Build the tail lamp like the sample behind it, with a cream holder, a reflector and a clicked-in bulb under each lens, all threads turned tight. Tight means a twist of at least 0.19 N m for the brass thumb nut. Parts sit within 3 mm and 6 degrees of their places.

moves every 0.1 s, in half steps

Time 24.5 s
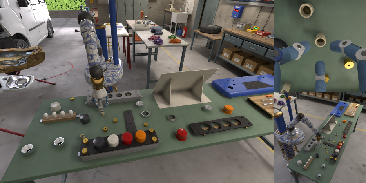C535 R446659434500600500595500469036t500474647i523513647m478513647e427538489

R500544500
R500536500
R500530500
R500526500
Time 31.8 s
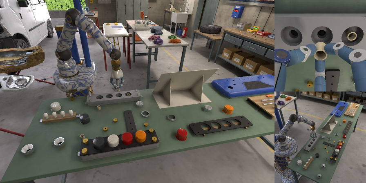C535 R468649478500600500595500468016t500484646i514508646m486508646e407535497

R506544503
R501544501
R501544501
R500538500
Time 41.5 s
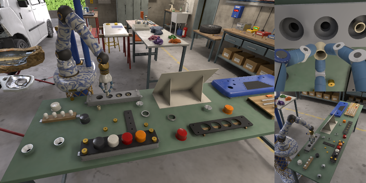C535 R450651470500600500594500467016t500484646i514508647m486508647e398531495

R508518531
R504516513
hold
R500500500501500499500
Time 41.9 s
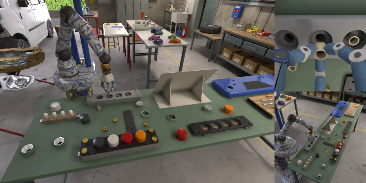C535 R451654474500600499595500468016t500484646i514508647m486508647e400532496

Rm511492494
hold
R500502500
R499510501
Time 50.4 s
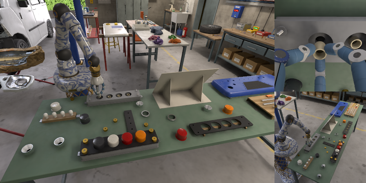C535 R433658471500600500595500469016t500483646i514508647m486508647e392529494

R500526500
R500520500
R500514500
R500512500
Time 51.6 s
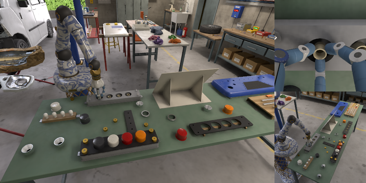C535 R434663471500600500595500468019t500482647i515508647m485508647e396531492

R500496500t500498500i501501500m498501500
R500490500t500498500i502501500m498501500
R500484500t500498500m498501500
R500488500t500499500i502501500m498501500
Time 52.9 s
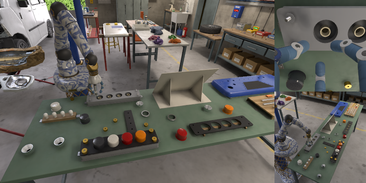C535 R431651464500600500595500469044t500469647i526515647m474515647e388527495

R462488405m489506500
R461498398
R460500396t500498500
R460500396
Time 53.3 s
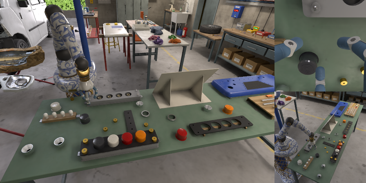C535 R423651442500600500595500469063t500460647i534520647m465520647e384530486

R458500398
R460500399499500501500
R461500398
R461500398e495534452
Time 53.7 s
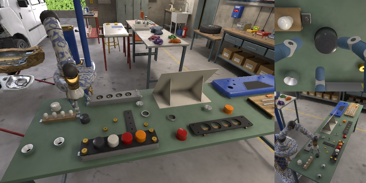C535 R414651420500600501595500469063t500460647i534520647m465520647e381535475

R461500398
R461500398
R460500396
R461500398
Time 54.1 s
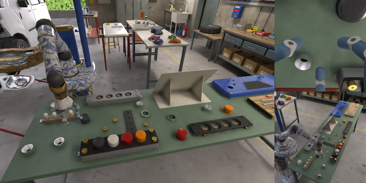C535 R406651399500600501595500469063t500460647i534520647m465520647e379545464

R463500399
R464500404
R467504412
R478516440499500501500
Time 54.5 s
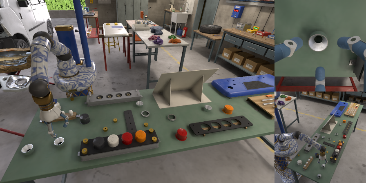C535 R398652379500600501595500468063t500460647i534520647m465520647e376558453

R488524467
R497518489
R500506497
hold
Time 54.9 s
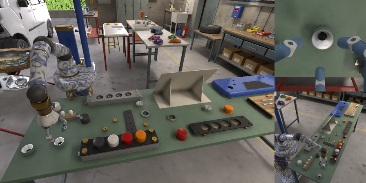C535 R397655377500600500595500468063t500460647i534520647m465520647e376563450

hold
hold
R501510499
R504524499
R506538497
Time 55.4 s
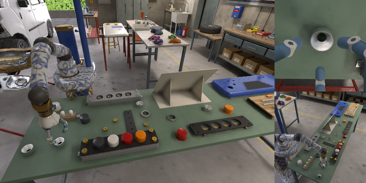C535 R398658376500600500595500468063t500460647i534520647m465520647e377565449

R506546497
R504544499
R503536500
R500530500
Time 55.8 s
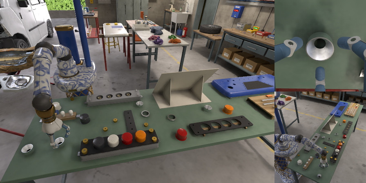C535 R399667376500600500595500468063t500460647i534520647m465520647e378570447

R500526500
R499516501
hold
hold
hold
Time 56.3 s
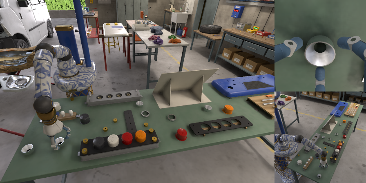C535 R399670376500600500595500468063t500460647i534520647m465520647e378571446

Rt500503500i497498500m503498500
Rt500505500i495497500m505497500
Rt500505500i495497500
Rt500505500i494497500m505497500
Rt500505500i494497500m505497500
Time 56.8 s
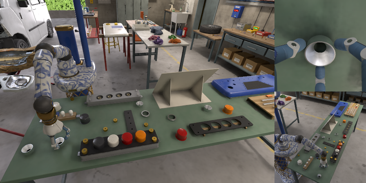C535 R399670376500600500595500468051t500466647i529516647m470517647e378571446

Rt500505500i494497500m505497500
Rt500502500i499499500m505497500
Rt500504499i494496498m505497498
Rt500508497i489493495m510494496
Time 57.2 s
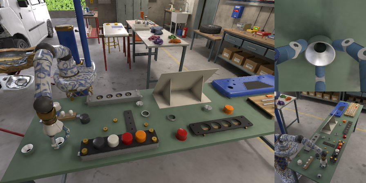C535 R399670376500600500595500468045t500468647i526515647m473515647e378571446

Rt500512496i484491493m514492494
hold
hold
R500484500
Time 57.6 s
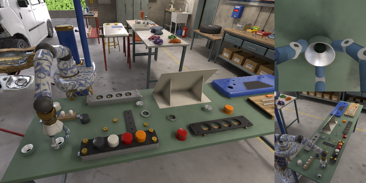C535 R399670376500600500595500468044t500469647i525514647m474515647e378571446

R500464500
R501438501
R504420510
R517420534
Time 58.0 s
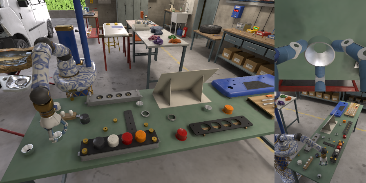C535 R399656378500600500595500468044t500469647i525514647m474515647e377565449

R529432558
R542458577
R547484588
R550498594
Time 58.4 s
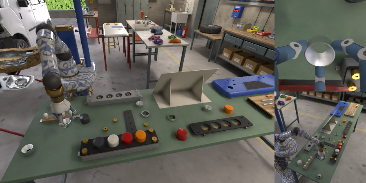C535 R409649394500600499595500468044t500469647i525514647m474515647e379550459

R549500595501500499500
R549498595
R550498594
R550500594
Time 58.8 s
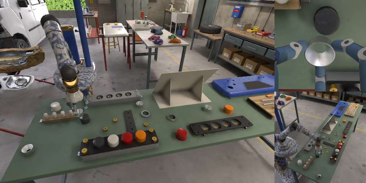C535 R419649414500600499595500468044t500469647i525514647m474515647e383540470

R549500592
R549500592
R550500594
R550498594
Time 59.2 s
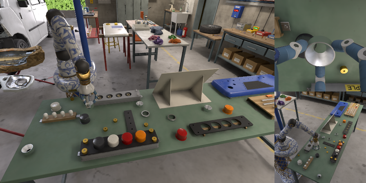C535 R430649434500600499595500468044t500469647i525514647m474515647e387534480

R550498594
R550500594
R550500594
R550500594501500499500
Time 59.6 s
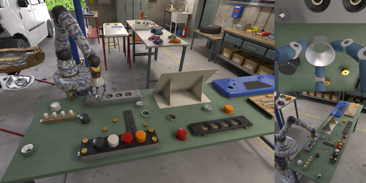C535 R440649454500600499595500468044t500469647i525514647m474515647e392531489

R549498592
R546500589
R543502581
R529512555
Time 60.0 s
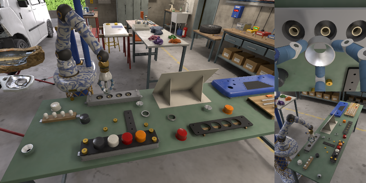C535 R450649472500600500595500468044t500469647i525514647m474515647e396530496

R515520530
R506514511i486492495m513491495
hold
R500500500
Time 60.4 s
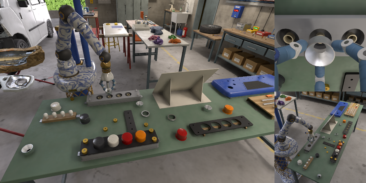C535 R451652475500600500595500468044t500469647i525514647m473514647e398531496

hold
R501502499
R500512500
R500526500
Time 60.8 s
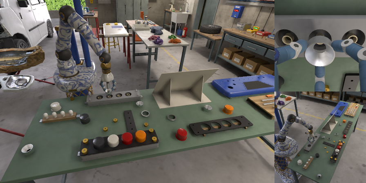C535 R451654475500600500595500468044t500469647i525514647m473514647e399531496

R500532500
R500534500
R499526501
R499520501
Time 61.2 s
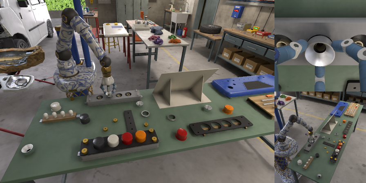C535 R451660475500600500595500468044t500469647i525514647m473514647e403534494

R500516500
R500514500
hold
hold
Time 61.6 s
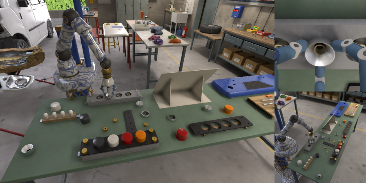C535 R451662475500600500595500468044t500469647i525514647m473514647e404536493

R499500499
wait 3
Rt500506498i493496498m507496498
Rt500499500i500499500m501500500
Ri501500500m499500500
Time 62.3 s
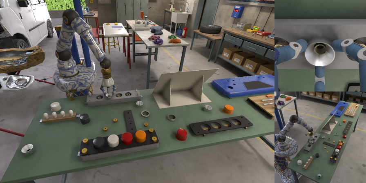C535 R451662474500600500595500468045t500468647i526515647m473515647e404535493

Rt500499500i501501500m499501500
Rt500498500i502501500m498501500
Rt500497500i502502500m498501500
Rt500495500i507504500m496503500
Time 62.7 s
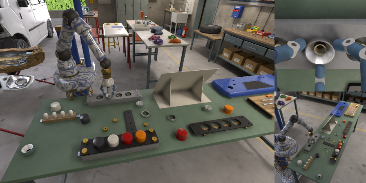C535 R451662474500600500595500468051t500465647i528516647m471516647e404535493

Rt500497500i507505500
Ri507504500
Ri505503500
hold
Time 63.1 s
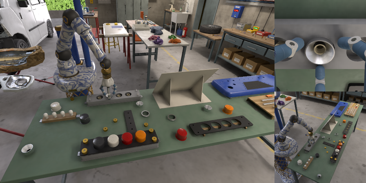C535 R451662474500600500595500468061t500462647i535520647m468518647e404535493

hold
Ri500500499
Ri499500500
Ri498499500
R500490500i498499501
R500476500i498499500m500501499
R493460493t500498500i501500500m498502500
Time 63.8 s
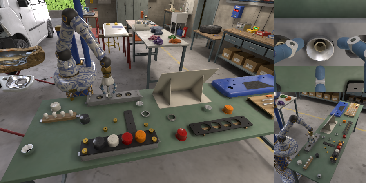C535 R451659474500600500595500468060t500462647i533520647m468519647e403534493

R480446477
R462454456m498501500
R445476433
R436494420
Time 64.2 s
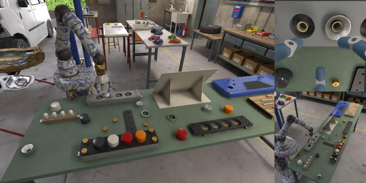C535 R442652463500600500595500468063t500461647i535520647m466520647e394530493

R433500418
R433500418
R433500418
R431500419
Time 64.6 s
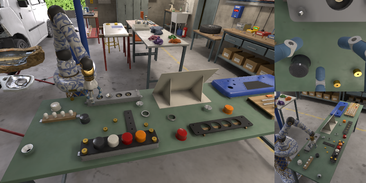C535 R428652446501600501595500468063t500461647i535520647m466520647e387530486

R431500419
R433500418499500501500
R434500419
R434500419
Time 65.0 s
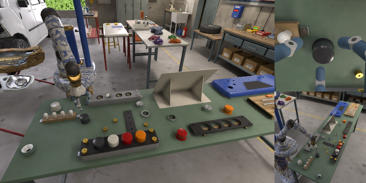C535 R414652429500600501595500469063t500461647i535520647m466520647e381533479

R433500418
R431500419
R433500418
R434500419
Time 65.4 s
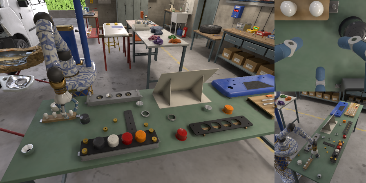C535 R399652411501600500595500468063t500460647i535520647m466520647e375537471

R433500420
R433498420499500501500
R434498419
R433500418
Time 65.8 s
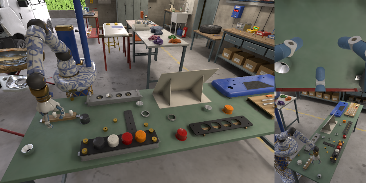C535 R385652394500600501595500469063t500460647i535520647m466520647e369544462

R433500418
R434500419
R434500419
R437500422499500501500
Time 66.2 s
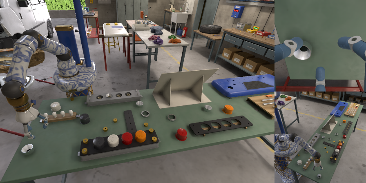C535 R371652377500600501595500468063t500460647i535520647m465520647e362556452

R440500425
R452506440
R469518463
R487518482
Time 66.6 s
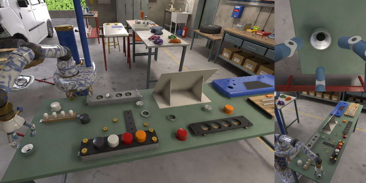C535 R362654366500600501595500468063t500460647i535520647m465520647e359571445

R496510493
hold
hold
hold
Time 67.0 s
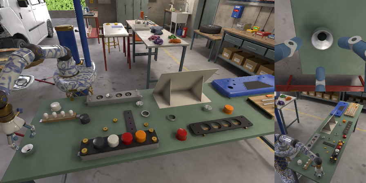C535 R362655366500600500595500468063t500460647i535520647m465520647e359572444

hold
R501510499
R504524499
R506538497
R506546497
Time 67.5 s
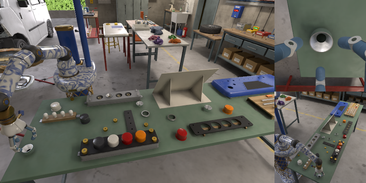C535 R362659365500600500595500468063t500460647i535520647m465520647e359574444

R503544497
R501538499
R501530499
R500524500
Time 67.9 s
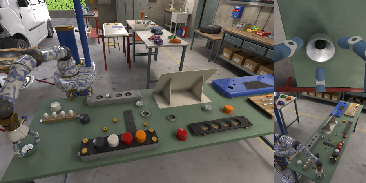C535 R363668365500600500595500468063t500460647i535520647m465520647e360579442

R500514500
hold
hold
hold
Rt500506500i496498500m504497500
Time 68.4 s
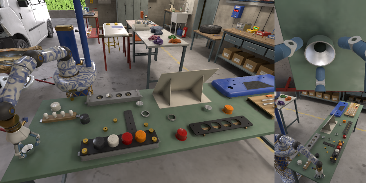C535 R363670365500600500595500468063t500461647i535520647m466520647e360580442

hold
Rt500506500i496498500m504497500
Rt500506500i496498500m504498500
Rt500506500i496498500m504498500
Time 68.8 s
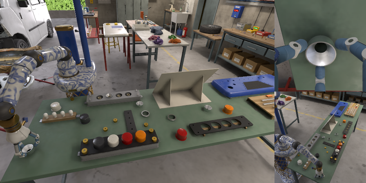C535 R363670365500600500595500468050t500469647i530517647m471517647e360580442

Rt500506500i496498500m504498500
Rt500503500i496497500m504498500
Rt500503499i496498499m504497499
Rt500507497i491495497m509494497
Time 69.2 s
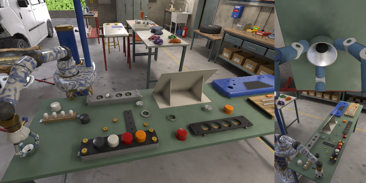C535 R363670365500600500595500468046t500472647i528516647m472516647e360580442

Rt500512495i486492494m514492494
Rm514492494
Ri486492495
hold
hold
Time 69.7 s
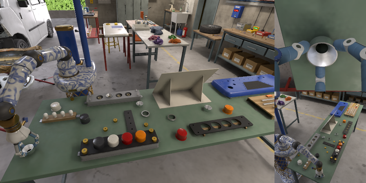C535 R363670365500600500595500468044t500473646i528516646m473516646e360580442

R500482500
R500462500
R503436503
R506418511
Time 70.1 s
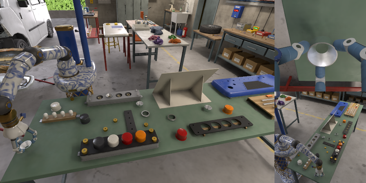C535 R363660365500600500595500468044t500473646i528516646m473516646e360576443

R522420534
R538434558
R552462578
R556486588
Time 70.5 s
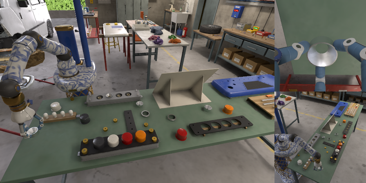C535 R372649378500600499595500468044t500473646i528516646m473516646e362557452

R559498591
R560500592
R560500592
R562500591
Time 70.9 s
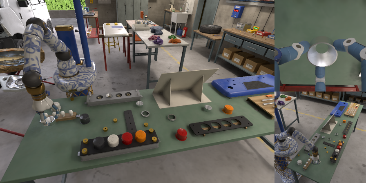C535 R385649398499600499595500468044t500473646i528516646m473516646e367543463

R562500591
R562498591501500499500
R560498590
R560500590
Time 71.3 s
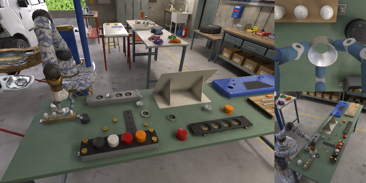C535 R398649417500600499595500468044t500473646i528516646m473516646e372534474

R559500591
R559500591
R562500591
R562500591
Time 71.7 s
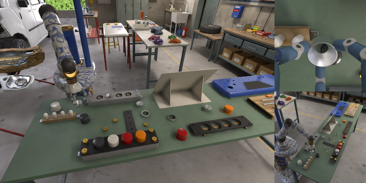C535 R411649436499600499595500468044t500473646i528516646m473516646e377529483

R562498591501500499500
R560498590
R559500591
R562500591
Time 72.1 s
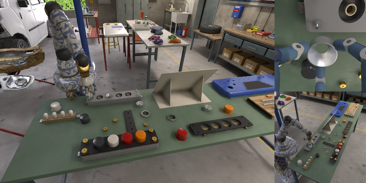C535 R423649456500600499595500468044t500473646i528516646m473516646e382526492

R559500585
R552502578
R535512555
R520520531
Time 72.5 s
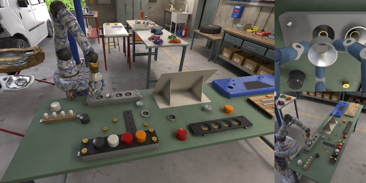C535 R433650470499600499595500468044t500473646i528516646m473516646e387526497

R508516511
R503504503501500499500i485493495
hold
hold
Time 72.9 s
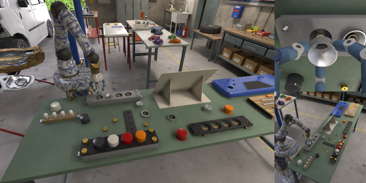C535 R433652471500600500595500468044t500473646i527516646m473516646e388526496

R499514499
R497526500
R496534501
R496534501
